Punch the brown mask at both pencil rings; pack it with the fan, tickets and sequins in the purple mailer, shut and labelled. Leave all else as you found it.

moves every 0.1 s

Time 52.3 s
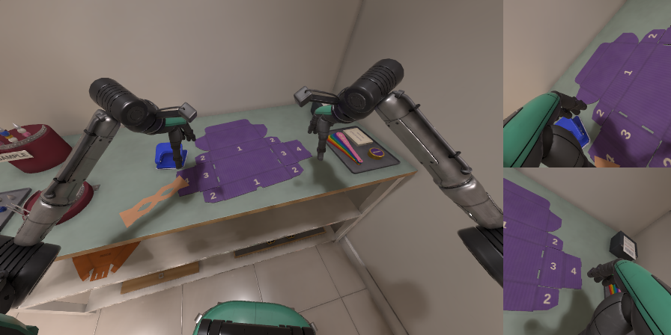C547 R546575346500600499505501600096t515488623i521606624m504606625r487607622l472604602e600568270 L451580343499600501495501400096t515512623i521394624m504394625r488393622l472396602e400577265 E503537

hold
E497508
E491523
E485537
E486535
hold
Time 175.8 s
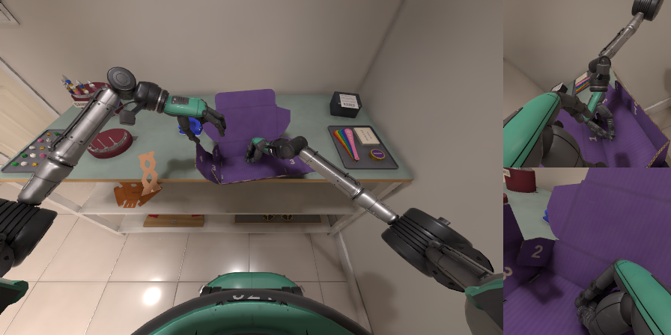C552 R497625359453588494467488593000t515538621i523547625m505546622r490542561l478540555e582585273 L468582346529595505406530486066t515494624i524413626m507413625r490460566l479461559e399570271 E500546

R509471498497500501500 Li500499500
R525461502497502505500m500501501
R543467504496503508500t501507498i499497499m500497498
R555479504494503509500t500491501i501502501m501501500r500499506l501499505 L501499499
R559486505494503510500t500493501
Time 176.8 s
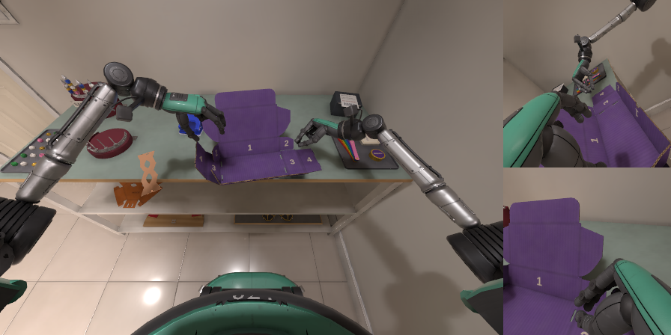C552 R547604365428568486479498598003t514532623i524548625m506550625r490541566l479539560e603576264 L468581346529595505406530486066t515494624i524413626m507413625r490460566l479461559e399569271 E500546

R553500517494504510500t501500500i500501500m500499499
R532502511t502515495i498494497m499492495r500500498l500500498
R511501504t504529487i496488494m498485491r500500497l500500497
R500500500500500500500t505533483i496487492m498484490
Rt504524489i497492495m499491495r500500497l501500497
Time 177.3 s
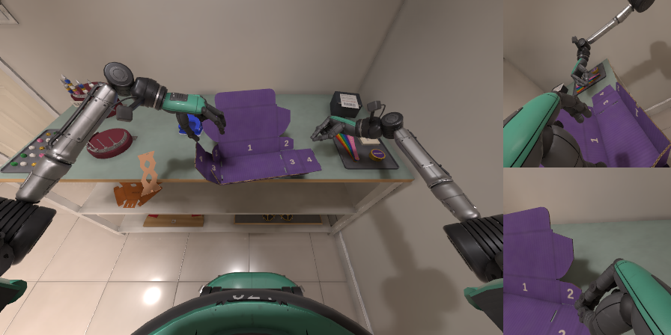C552 R558604368422561486482500598000t515540621i522545624m506543622r490541564l479539557e602575267 L468582346529595505406530486066t515494624i524413626m507413625r490460566l479461559e399569271 E500546

Rt502515494i498496497m499497498r500500497
Rt501506498i500498499m499500500l501501498
Rt500497501i501502501m500504502r499500497l500500498
R500501499t499493502i501503501m501505503l500500498 L499500499
R500501500r500500497l500500498 L499500498
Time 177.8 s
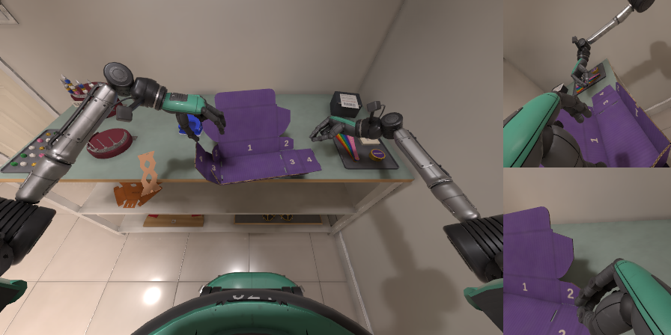C552 R558604368422562486482500598000t515536622i524549625m505549625r490540559l479540554e602575267 L468582346529596505406530486066t515494624i524413626m507413625r490460566l479461559e399569271 E500546

Rt500502499i499498499m500499499r500501499l500501499
Rt502520492i497490495m499490494l500501500
Rt505532484i495484492m498484490r500502500
Rt504526487i496487493m500488492r500501498l500501498
Rt503520490i497491496m501494496l500500499
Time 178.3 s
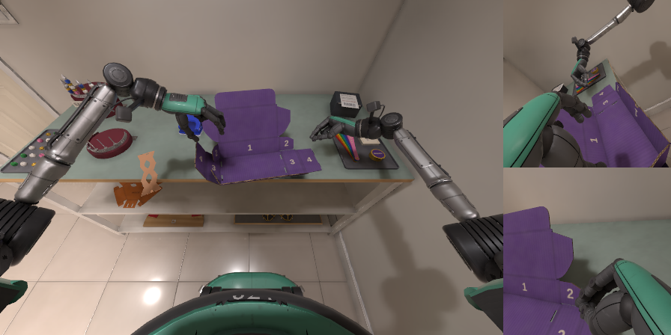C552 R558604368422562486482500598000t516544620i523548624m506544622r490542558l478541552e602575267 L468582346529595505406530486066t515494624i524413626m507413625r490460566l479461559e399569271 E500546

Rt501505498i501505502m499492489r500500499l500500499
Rt498480506i501530505m498490473r500499502l500500501
Rt496453505i496550501m499496461r500499504l500499502
Rt496449503i492549496m500505467r500499508l501498506
Rt500462497m501508483l500499503
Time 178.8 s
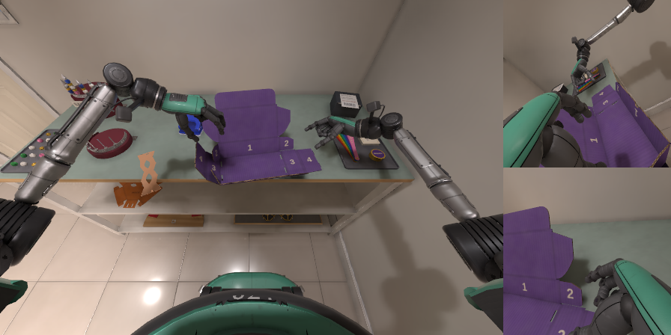C552 R558604368422562486482500598057t513499625i519600626m504541580r490540563l479539556e602575267 L468582346529595505406530486066t515494624i524413626m507413625r490460566l479461559e399569271 E500546

Ri495512496m501504495l500500502
Rm501502497r500500502l500500502
Rm501502497l501499503
Rt500497500i506507498l500500501
Rt499489495i507514494m500500499
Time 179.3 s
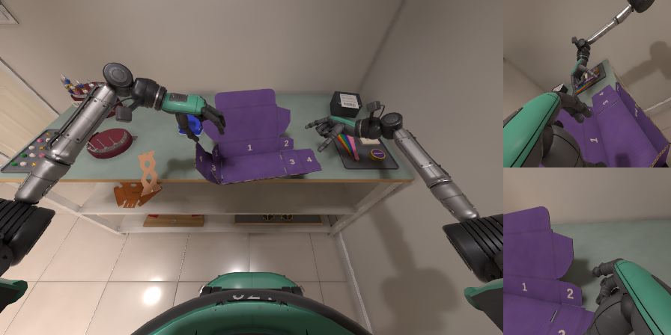C552 R558604368422562486482500598075t514486622i517608623m506544575r490540566l479539559e602575267 L468582346529595505406530486066t515494624i524413626m507413625r490460566l479461559e399569271 E500546

Rt499484492
Rt499486493i502507496m500499500
Ri501507496
hold
Ri501506496
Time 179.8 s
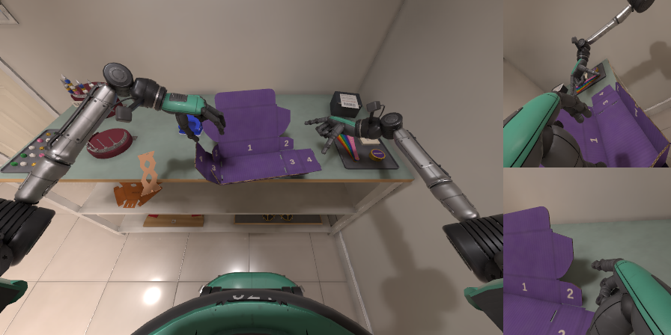C552 R558604368422562486482500598096t513471615i523623616m506543575r490540566l478540558e602575267 L468582346529595505406530486066t515494624i524413626m507413625r490460566l479461559e399569271 E500546

Ri501506496
hold
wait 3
R500499499
hold
hold
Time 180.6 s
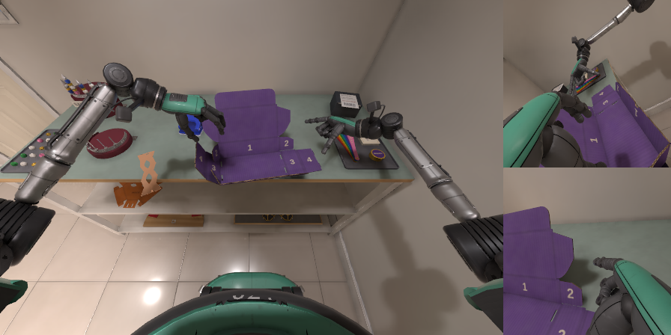C552 R558604368422562486482500598096t513472615i524628612m506543575r490540566l478540558e602575267 L468582346529595505406530486066t515494624i524413626m507413625r490460566l479461559e399569271 E500546

hold
R493504502490499493500 L511504497496489503500t500505500i500495500m500495500
R487508504480498487500 L522509495493477506500t500511500i500489500m500489500
R484509505476498484500 L526511493492472507500
R483510504477498483500 L526512493492472506500
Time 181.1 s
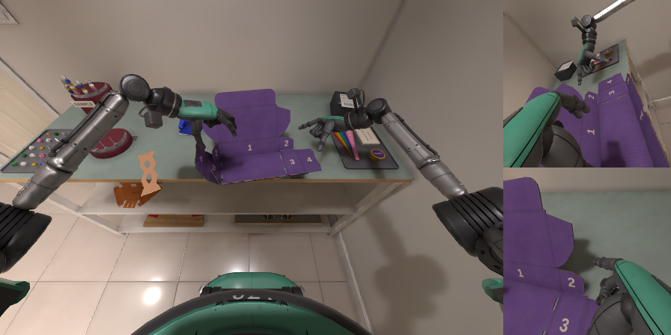C552 R553608369435568466482529594096t513472615i524628612m506543575r490540566l478540558e598570276 L476586344520598503413519455087t515504624i524403626m507403625r490460566l479461559e398570269 E500546

R478510501480498485500 L526512494491472506500
R474509498484499488500 L526511494491471506500
R471507495490499493500 L526510494492471507500
R470504492 L526511494492471507500
R470503491 L526511495491471507500
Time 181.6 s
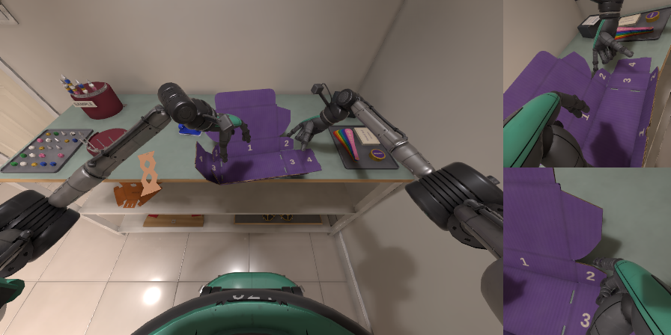C552 R541612366445568451486550585096t513472615i524628612m506543575r490540566l478540558e589566286 L488591341510599496443503418088t515505624i524402626m507402625r490460566l479461559e405572274 E500546

R473502491 L526511495491471507500
R482501494 L526512495492471507500
Ri500500499 L525514495492472507500
Ri500502498 L525518495491472507500
Ri500506495 L524525495492473507500
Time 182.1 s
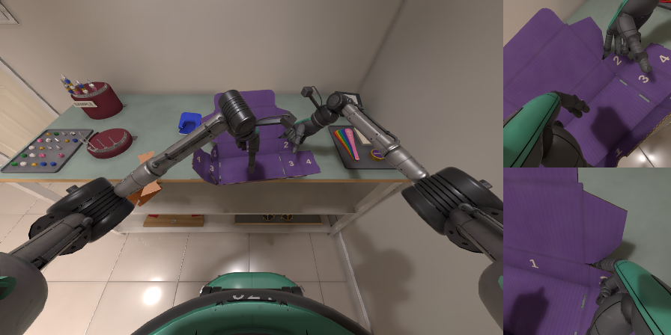C552 R533612364446568451486550585096t513471615i524627613m506543575r490540566l478540558e588568285 L502600338503598482497482402088t515505624i524402626m507402625r490460566l479461559e426576284 E500546

Ri500506495 L517539496494481505500
Ri500506495 L509548497497489503500
Ri500501499 L503540498
Ri500499501 L501525499
L500517500
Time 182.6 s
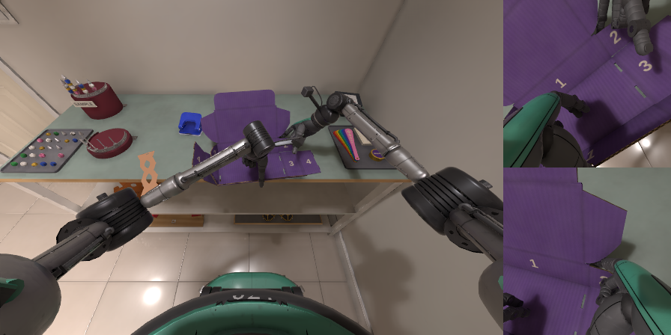C552 R533612364446568451486550585096t513471615i524629612m506543575r490540566l478540558e588568285 L506619337502598478512478403088t515505624i524402626m507402625r490460566l479461559e435582281 E500546

Ri500499501 L499516500
L500516500e497502497
L500516499
L500511499
L499511498498500500500m501498501
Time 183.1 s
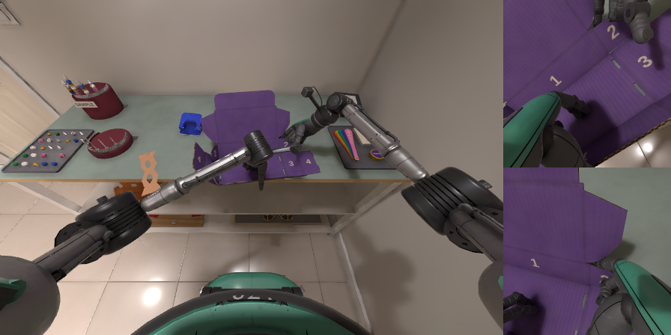C552 R533612364446568451486550586096t513471615i523628612m506543575r490540566l478540558e588568286 L506623338503598481512481403088t515506624i523403626m506403624r490460566l479461559e434583281 E500546

L499510499t500498500i500498499m501498501
Lt500498501m501497501
hold
Lm501496502
R500501502 Lt500497501i501497500m501495502
R501501503
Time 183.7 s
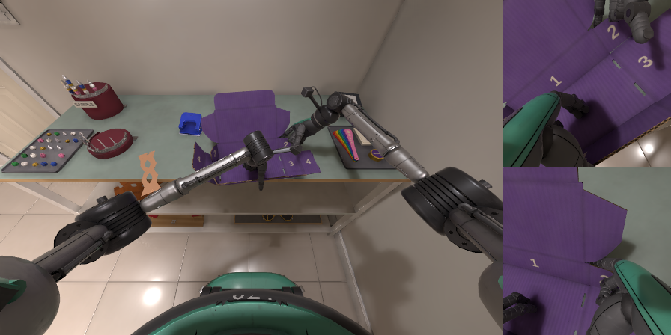C552 R533612364446568451486550586096t513471615i524628612m506543575r490540566l478540558e588568285 L506623338502598482512482402089t515507624i524401625m506404625r490460566l479461559e434583281 E500546

R500501503 Lt500496501
Li500501500m501494501
hold
Lt500496500i499501500m501493501
L496510500493510500500t500495500
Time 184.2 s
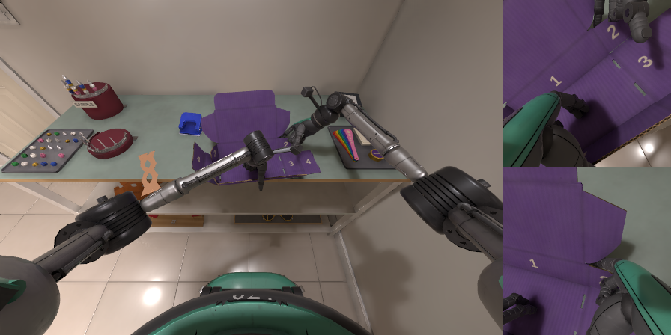C552 R533612365446568451486550586096t513471615i524628612m506543575r490540566l478540558e587568286 L506623338502598481511481402087t515504624i524401625m506404625r490460566l479461559e434583281 E500546

L489509501489528500500m501492502
R501501499503500500500 L484509502486540501500t500498500
R501501494507500501500e519505485 L484509504486541502500t500501500i501502501m502490501
R502503490511500502500 L486510504488538503500t498502500i502504501m501488500
R503505489514500503500i501501499 L488511504490536504500t498502500i503506502m501486500
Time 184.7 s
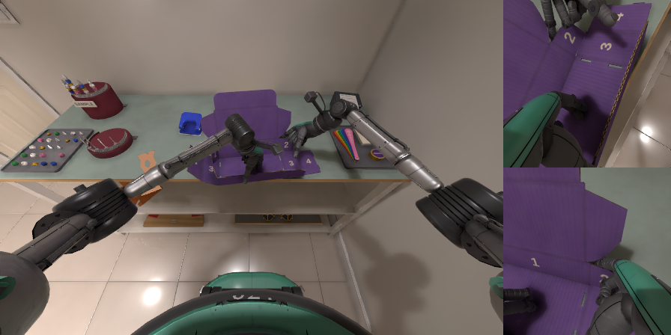C552 R534613362444573460485538591096t513471615i524629612m506543575r490540566l478540558e594570281 L499621340482595473452468418088t517505624i521397624m507406626r490460566l479461559e427577284 E500546

R502506490516500503500i501503498 L490511503491529504500i503507502m500486499
R501507491516499503500i501505496 Lt497499500i504508502m500486499
R501508492516499503500i500506495 Li504508501m500486498
R501508493516500503500i500505495 L497513497495502503500t496498500i504508501m500485498
R500507494512500503500i499501499
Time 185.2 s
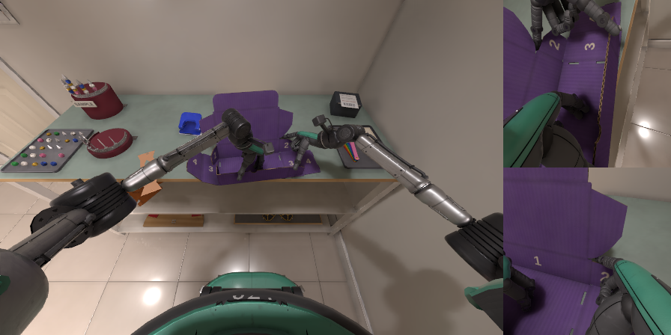C552 R534616358441579483484510598096t515470615i524634607m506543575r490540566l478540558e603575267 L498621341476593474439465430087t517505624i524402625m506404626r490460566l479461559e427575286 E500546

Rt499498498i500497502 Lt495498501m500484499
R500504501501500500500t498498498i500496503 Li501505502m501484499
Lt495498500
Li499501501m501484499
Rt499502501i500501499 Lt495495500m502484498
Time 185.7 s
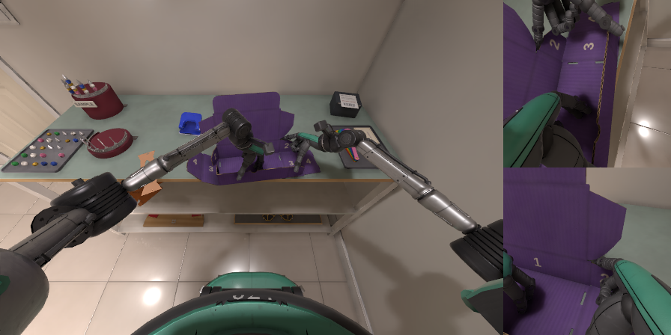C552 R535617358440579486484506599096t514467612i524630610m506543575r490540566l478540558e604576264 L498621341476593474438464430086t515506624i525405627m505403625r490460566l479461559e427575287 E500546

Rt500501501i500501500 Li499500500m502483498
Rt501500500 Li499499499
Rt500499500 Li499498499
Li499498499
Rt499500500 Li499497499
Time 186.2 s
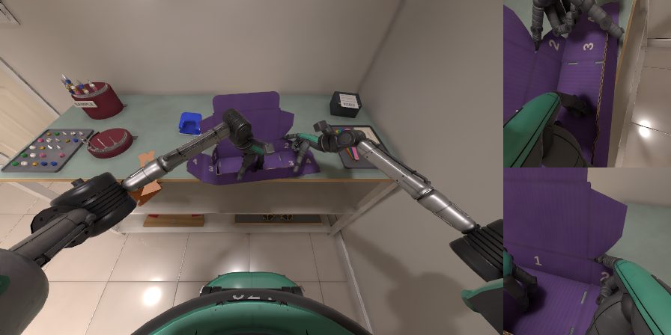C552 R535617358440579485484506599096t515469614i525632609m506543575r490540566l478540558e604576264 L498621341475593474438464430088t515504624i524404626m506400624r490460566l479461559e427575286 E500546

Rt499501500i498496503 Lm503487500
Rt499504502i497493505
Ri497492506 Li499498500m503488501
Rt500506503i497492506 Li499498500
Rt500505503i497492506 Li499498500
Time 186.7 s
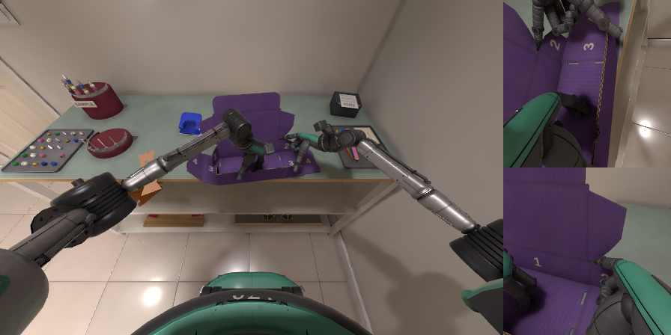C552 R535617358440579486484506599096t514470614i523629612m506543575r490540566l478540558e604576264 L498621341475593475438465430089t515504624i523402625m506400625r490460566l479461559e427575287 E500546

Ri497491505 Lm502489501
Rt500504503i497491505 Li500499500
Rt500504503i497492505
Ri498494504
Ri498494503 Li501500500m502489501
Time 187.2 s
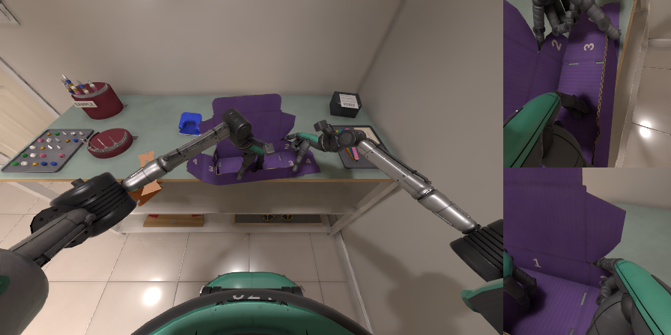C552 R535616358440579486484505599096t514473617i522625614m506543575r490540566l478540558e604576264 L498621341475594475438465430089t515505624i523401625m506400625r490460566l479461559e427575287 E500546

Ri498492504
Rt500501500
Ri499494503 Li500501500m503490501
Ri499493503
Rt500502501i499492504
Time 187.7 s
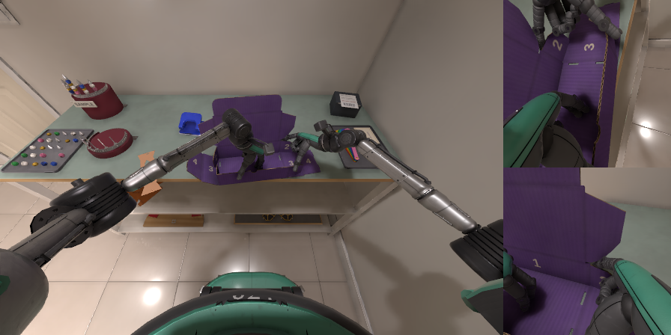C552 R535617358440579486484506599096t514471615i522620616m506543575r490540566l478540558e604576264 L498621342476594475438465430088t515505624i524402625m506401626r490460566l479461559e427575286 E500546

Ri499492504
Lm502490500
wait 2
Lt496498501
Lm502491501
Rt500503502
Lt497497501m502493501
Lt499491502i500503501m500502501r500500499
